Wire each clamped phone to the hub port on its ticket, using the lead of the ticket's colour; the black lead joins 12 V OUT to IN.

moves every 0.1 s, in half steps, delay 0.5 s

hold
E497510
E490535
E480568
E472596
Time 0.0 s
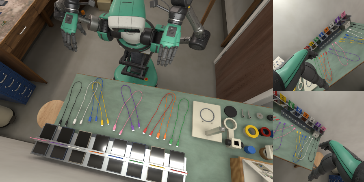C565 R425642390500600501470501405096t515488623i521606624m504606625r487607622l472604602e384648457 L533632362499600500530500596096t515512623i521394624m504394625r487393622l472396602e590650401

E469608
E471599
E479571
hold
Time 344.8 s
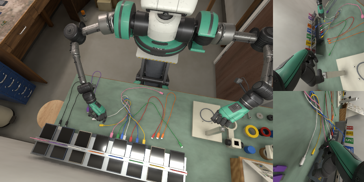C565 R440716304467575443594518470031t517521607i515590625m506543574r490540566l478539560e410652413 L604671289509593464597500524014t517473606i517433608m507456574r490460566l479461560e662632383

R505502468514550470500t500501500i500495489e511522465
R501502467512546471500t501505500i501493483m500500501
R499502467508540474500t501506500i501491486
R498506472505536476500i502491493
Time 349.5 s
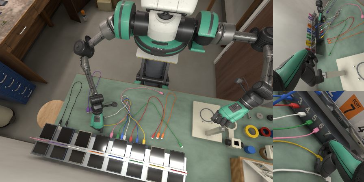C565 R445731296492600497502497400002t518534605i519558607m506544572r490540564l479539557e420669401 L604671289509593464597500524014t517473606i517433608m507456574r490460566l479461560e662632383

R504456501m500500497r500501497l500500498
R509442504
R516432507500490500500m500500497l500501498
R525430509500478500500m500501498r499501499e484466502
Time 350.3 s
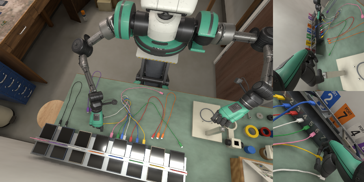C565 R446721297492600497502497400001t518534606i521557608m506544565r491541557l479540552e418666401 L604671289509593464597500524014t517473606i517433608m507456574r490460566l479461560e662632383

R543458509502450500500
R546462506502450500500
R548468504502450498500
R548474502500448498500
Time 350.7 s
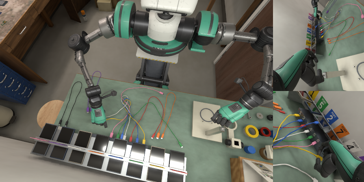C565 R453707299492600494529497404002t518534606i521557608m506545563r490542557l478541551e415660402 L604671289509593464597500524014t517473606i517433608m507456574r490460566l479461560e662632383

R549478501500448500500
R549480499500448500500
R551484499500448500500
R551488499500448500500
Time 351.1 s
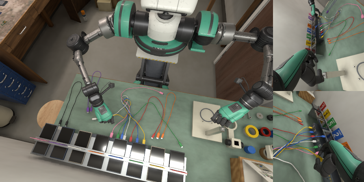C565 R463698301494600493561498421002t518534607i518557608m506545563r490542556l478542551e415657399 L604671289509593464597500524014t517473606i517433608m507456574r490460566l479461560e662632383

R551494499502448500500
R551498501502448500500
R551500501500448500500
R551504501500448500500
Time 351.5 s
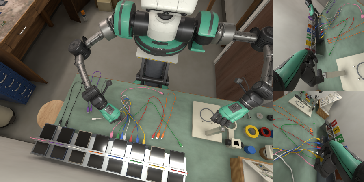C565 R474693301498600491587497450002t518534607i518557608m506545563r490542556l478542551e418659391 L604671289509593464597500524014t517473606i517433608m507456574r490460566l479461560e662632383

R552510503500450500500
R552516505500450500500
R551520507500448500500
R549522508500448500500e545496455
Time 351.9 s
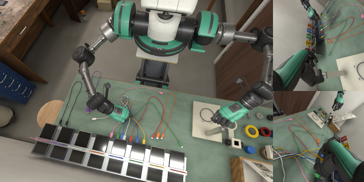C565 R485692301502600492599497487002t518534607i518557608m506545563r490542556l478542551e425661380 L604671289509593464597500524014t517473606i517433608m507456574r490460566l479461560e662632383

R549526508500450500500
R549530508500450500500
R549534510500450500500
R549534510500452500500
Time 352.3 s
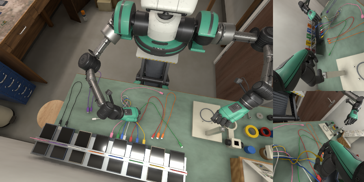C565 R496695302505600493597497526002t519534607i518557608m506545563r490542556l478542551e434663370 L604671289509593464597500524014t517473606i517433608m507456574r490460566l479461560e662632383

R552538511500454500500
R554542515500456500500e557494471
R555548517498460500500e550490477
R553554519498468500500e549500483
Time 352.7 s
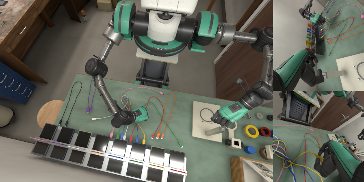C565 R506700304507600495583497556002t519534607i518557608m506545563r490542556l478542551e445663361 L604671289509593464597500524014t517473606i517433608m507456574r490460566l479461560e662632383

R547562518500482500500
R536564515
R523558511
R514550507
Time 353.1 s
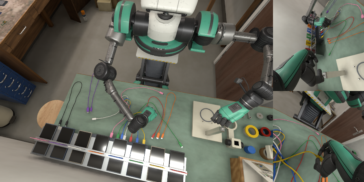C565 R517709306509600498558496581002t519534607i518557608m506545563r490542556l478542551e458663355 L604671289509593464597500524014t517473606i517433608m507456574r490460566l479461560e662632383

R507540503
R502528500
R500512500t500511494i502489493r500501500
hold
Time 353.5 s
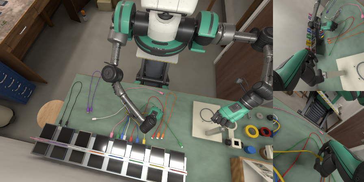C565 R527723310509600499545497589002t519534607i518557608m506545563r490542556l478542551e468665353 L604671289509593464597500524014t517473606i517433608m507456574r490460566l479461560e662632383

hold
hold
R498504502t500506497i501494497
Rt500500501i500499500
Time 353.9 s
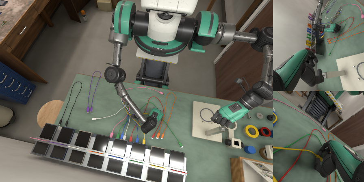C565 R529730311509600499545497589002t519534606i519557608m506545563r490542556l478542551e471668354 L604671289509593464597500524014t517473606i517433608m507456574r490460566l479461560e662632383

Rt500499500i500501500
R498502502t500498500i500502500
R498498502t500497500i499503500
R500492500t500496500i499503500
Rt500493501i499508500m500499504r500498503l500498502
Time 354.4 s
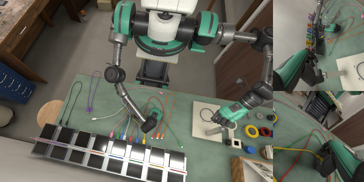C565 R529730311509600499545497589003t518534606i518557608m506545563r490543556l478542551e471668354 L604671289509593464597500524014t517473606i517433608m507456574r490460566l479461560e662632383

R500494500t499497500i499506500m500498507r500499503l500499502
Rm500498508r500498506l501498506
Rm500500506l500500504
Rt500501500m500501504l500499502
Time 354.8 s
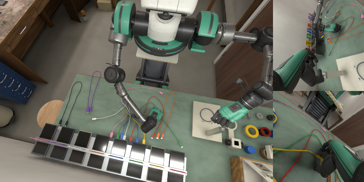C565 R528730311509600499545497589006t518531606i518560607m506545563r490543556l478542551e470668354 L604671289509593464597500524014t517473606i517433608m507456574r490460566l479461560e662632383

Rr500500502l500500502
Rm500500502r500500502
Rr500500502
Rr500500502l500500501
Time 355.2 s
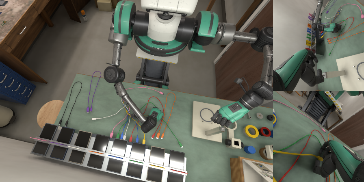C565 R529729311509600499545497589013t517527606i517566608m506543570r490542560l478540554e470668354 L604671289509593464597500524014t517473606i517433608m507456574r490460566l479461560e662632383

hold
Rl501500501
hold
Rl501499501
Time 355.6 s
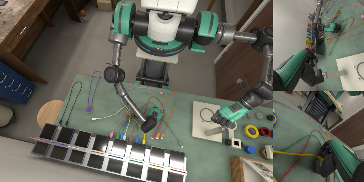C565 R529729311509600499545497589012t517528606i517566608m506543574r490541564l478540558e470668354 L604671289509593464597500524014t517473606i517433608m507456574r490460566l479461560e662632383

hold
hold
hold
hold
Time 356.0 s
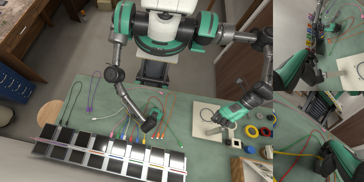C565 R529729311509600499545497589012t517528606i517566608m506543574r490541566l479540559e470668354 L604671289509593464597500524014t517473606i517433608m507456574r490460566l479461560e662632383

hold
hold
hold
hold
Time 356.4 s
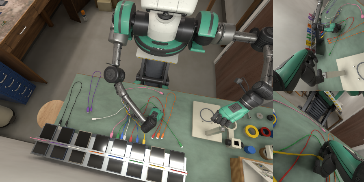C565 R529729311509600499545497589012t517528606i517566608m506543574r490541566l479539560e470668354 L604671289509593464597500524014t517473606i517433608m507456574r490460566l479461560e662632383

hold
hold
hold
hold
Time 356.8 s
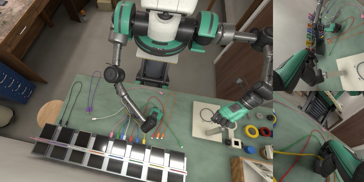C565 R529729311509600499545497589012t517528606i517566608m506543574r490541566l479539560e470668354 L604671289509593464597500524014t517473606i517433608m507456574r490460566l479461560e662632383

R498486500 L490504500
R494472501 L477508499500502500500
R484460500500506500500 L460514496498504500500
R471454500500512498500 L446522496498504500500
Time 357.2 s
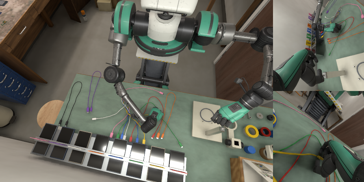C565 R529729311509600499545497589012t517528606i517566608m506543574r490541566l479539560e470668354 L604671289509593464597500524014t517473606i517433608m507456574r490460566l479461560e662632383

R455448502497522497500e430490518 L427528496498506500500
R441448503497530497500e414490527 L413532497498508500500
R431448503497536495500 L401538495496512499500
R427452504495542495500 L392542493494514499500
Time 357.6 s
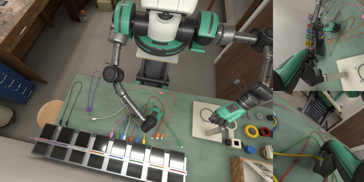C565 R528726311509600499545497589012t517528606i517566608m506543574r490541566l479539560e469667354 L601672289508593464597500523014t517473606i517433608m507456574r490460566l479461560e662632382

R425452504495546495500 L388542492494514501500
R425456504495546495500 L388542492495516503500
R429458503493548495500 L388544492495516503500e448514423
R431458503491548496500 L388544492492516502500e440516425
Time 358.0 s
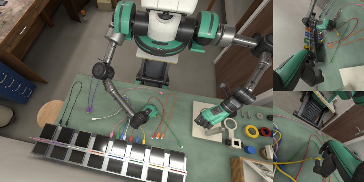C565 R517715311510599495561498579012t517528606i517566608m506543574r490541566l479539560e455665357 L585679287507592462598500518014t517473606i517433608m507456574r490460566l479461560e659633373

R431460505491548498500 L390542492492518502500e433520429
R431462505493548497500 L390544494494518501500e426526432
R431460505493550497500 L388542492495516503500e421526438
R431460505492550500500 L390546492495514503500e416528445
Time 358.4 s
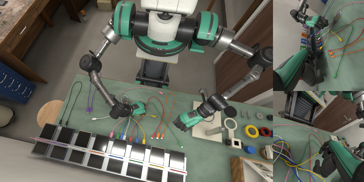C565 R501705312511598486584498554012t517528606i517566608m506543574r490541566l479539560e436664369 L560689285502591458600501506014t517473606i517433608m507456574r490460566l479461560e652636356

R433458504492548500500 L395544488494514501500e414528454
R431458505492548500500 L403544489494512501500e416528463
R429458503492548502500 L417548488495510503500e425528474
R429456503493546504500 L433548486497506503500
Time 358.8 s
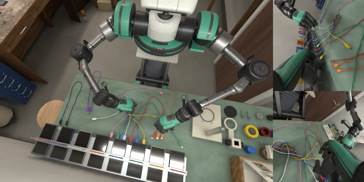C565 R486696312506597477598499521012t517528606i517566608m506543574r490541566l479539560e422660384 L536698283496589455600502493014t517473606i517433608m507456574r490460566l479461560e637641340

R431458505493542504500 L453546484497504503500
R433460504493538504500 L472542484
R439462503495532503500 L487536487498502500500
R446466504497526503500 L494526489
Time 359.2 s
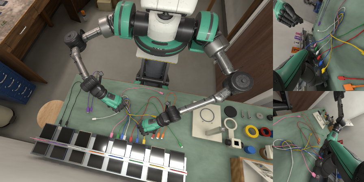C565 R471687312496596471599499483012t517528606i517566608m506543574r490541566l479539560e413653399 L513708280490588453599502484014t517473606i517433608m507456574r490460566l479461560e619647329

R454472504498520502500 L499514494
R462476502498516502500 L500504498
R470482503498512502500
R478486501
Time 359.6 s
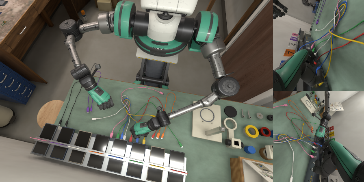C565 R456678313484594469589500454012t517528606i517566608m506543574r490541566l479539560e409644412 L504718277488587452598503481014t517473606i517433608m507456574r490460566l479461560e607652327

R490492500500502500500 Lt500500501
hold
hold
L500502498t500497500i500503500
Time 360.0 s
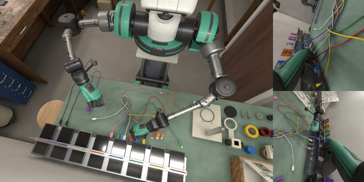C565 R446672313479593470581500442012t517528606i517566608m506543574r490541566l479539560e408639417 L503720276488586451598503480014t517474606i517433608m507456574r490460566l479461560e605654327

L498504498t500492499i501508500
L496504501t500495499i500502499
Lt500491497i501507497m500500498r500500498l500500498
L498504500t502484493i503512493m500500497r500500497l500500497
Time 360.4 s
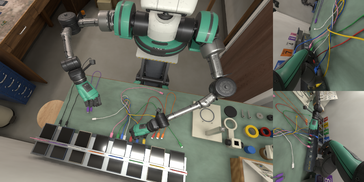C565 R444671313478593470580500440012t517528606i517566608m506543574r490541566l479539560e408637419 L503720276488586451598503480014t517474607i517433608m507456574r490460566l479461560e605654327

Lt502480490i503516491m500500497r500500497
Lt502485492i502513493m500500497r500500497l501500497
Lt501488494i500511495m500500497r500500497
L500498498t501488493m500500497r500500497l501499498
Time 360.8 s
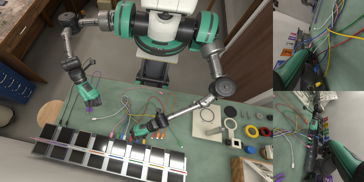C565 R444671314478593470580500441012t517528606i517566608m506543574r490541566l479539560e408637419 L503721276488586451598503480008t517470606i518437607m507456574r490460566l479461559e604654327

L499500494t501487492i500513493m500500497r500500497l500500498
L498500490t501486492m500500497l500500498
L498498484t501489494i500511495m500500497r500499497l500500498
L500496480t500492496i500508497m500500497l500499498
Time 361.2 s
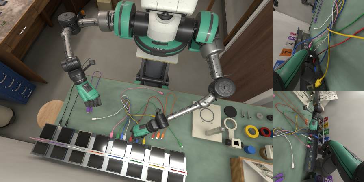C565 R444671313478593470580500441012t517528606i517566608m506543574r490541566l479539560e408637418 L503721276488586451598503480000t519459603i522445604m507456570r490460562l479461556e604655327

L501496477t500495498i500505499
L502496473t500497499i500503500m500499498r500499498l500499499
L502496471t500498500i500501501l500499499
L499496469t499499501r499499499
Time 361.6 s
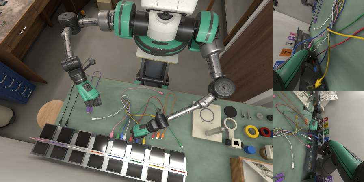C565 R444671314478593470580500441012t517528606i517566608m506543574r490541566l479539560e408637419 L503722276488587452598503480000t518459604i520446605m507456566r490460559l479460553e604655327

L499496467i500500501m500500501r499499500l500500501
L499498466t499497501i500501501
L498498464t499495500i500503500
Lt499492498i501506499r500499500l500500499
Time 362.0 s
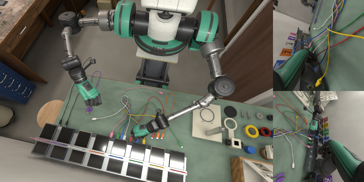C565 R444670314478593470580500441012t517528606i517566608m506543574r490541566l479539560e408637419 L503721275488587452598503480000t519460604i519446605m507455563r490459557l479459551e604655327

Lt499491497i501507498m500500499
Lt499490497r500499499
hold
Lt499491497
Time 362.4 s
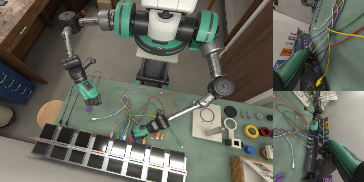C565 R444670315478593470580500441012t517528606i517566608m506543574r490541566l479539560e408637419 L503721275487587452598503479000t520460603i520446604m507455564r490458557l478459552e603655327

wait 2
L500498471t499496500i500503500m500500503r500501502l501500501
L502498479t498505502i499494502m500501506r500501504l501501505
L503500485500498500500t497511503i498489503m500501510r500503507l501503506
L504498489t497513504i498487504m500501508r500502507l501502506
L505488497t497512504i497488504m500500506r500501505
L508480517t499508502i499496501r500500502l500499503
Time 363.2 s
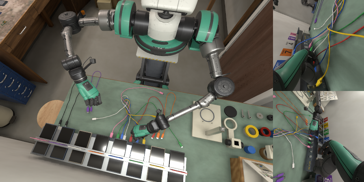C565 R444670315478593470580500441012t517528606i517566608m506543574r490541566l479539560e408637419 L503721275487587452598503479000t520460603i520446604m507455563r490457556l478459551e603655327

L519468529500496500500t500502500i499500500r500500502l500500501e531476501
L529464541500494500500t500498499l500500501
L546470551502490500500i500501500
L564480558504484499500t500498500
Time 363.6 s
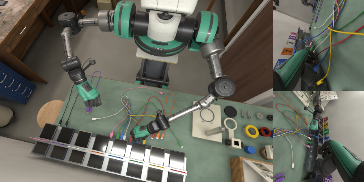C565 R444671313478593470580500440012t517528606i517566608m506543574r490541566l479539560e408637418 L504721273487586451598503480006t518468605i518437607m507457572r490460563l479461557e604655327

L580486558504478499500
L592492555504474499500
L599494542504470499500
L603496522506468499500
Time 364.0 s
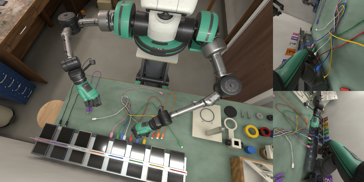C565 R444671313478593470580500441012t517528606i517566608m506543574r490541566l479539560e408637418 L507715279489586451598503483014t517474607i517433608m507456575r490460566l479461559e611651327

L605498495506468501500
L602500471506468501500
L593500447506470499500
L580498427504470499500
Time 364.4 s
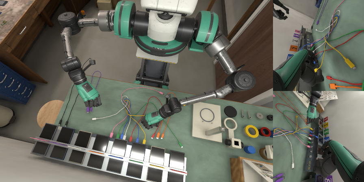C565 R444671313478593470580500441012t517528606i517566608m506543574r490541566l479539560e408637419 L521712290495587452600503495012t517472607i517434608m507456575r490460566l478461559e628651336

L565498416504472501500e504486501
L553502415504476501500e494490489
L541508419502480500500
L533516429502484500500
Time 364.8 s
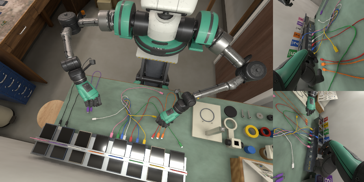C565 R444671314478593470580500441012t517528606i517566608m506543574r490541566l479539560e408637419 L547711292506589456598504521012t517472607i517434608m507456575r490460566l479461559e643649348

L522522444500488500500
L516526460500492500500
L509528477500496500500
L504524489
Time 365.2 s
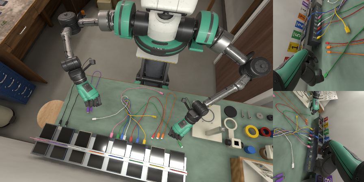C565 R444671313478593470580500440012t517528606i517566608m506543574r490541566l479539560e408637419 L562711276514591461591503541012t517472607i517434608m507456575r490460566l479461559e645646349

L500514498
L500504500
hold
hold
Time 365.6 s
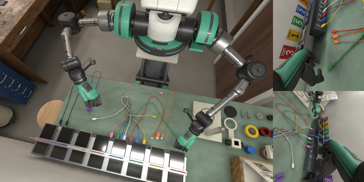C565 R444671313478593470580500441012t517528606i517566608m506543574r490541566l479539560e408637419 L568715264518591463587503549012t517472607i517434608m507456575r490460566l479461559e641648345

hold
L503510512500502500500
L503522524500504500500
L503536522
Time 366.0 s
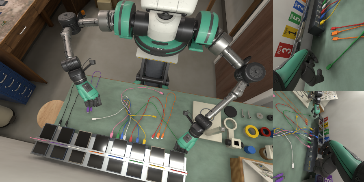C565 R444671313478593470580500441012t517528606i517566608m506543574r490541566l479539560e408637419 L569719262518591464587503550012t517472607i517434608m507456575r490460566l479461559e640649345

L501542514
L499538506
L500528502
L500514500
hold
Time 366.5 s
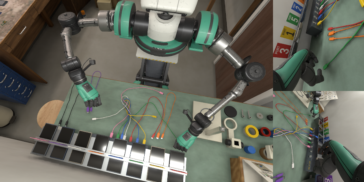C565 R444671313478593470580500441012t517528606i517566608m506543574r490541566l479539560e408637419 L569722265517591463588503548012t517472607i517434608m507456575r490460566l479461559e641650346

L500504502500502500500t501500500
hold
L500504500
hold
